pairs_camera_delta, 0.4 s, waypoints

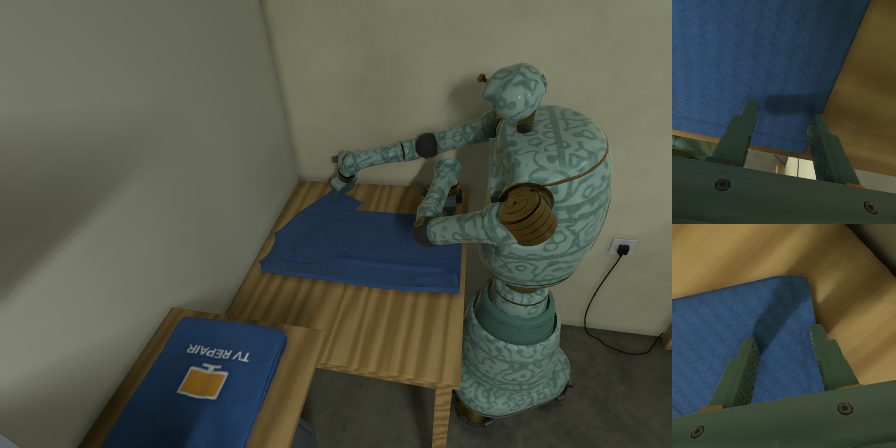R 13 -124 1732, -20 51 84, 70 -52 48, 46. L 419 -22 1528, 21 76 61, 25 -65 72, 45. Base. Camera 1042, -12 -76 -64

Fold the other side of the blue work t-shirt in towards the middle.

R: position x=-1 y=+3 z=+4 grip=-4 | L: position x=+1 y=+4 z=+3 | base forward=+0 left=+0 turn_left=+0.0
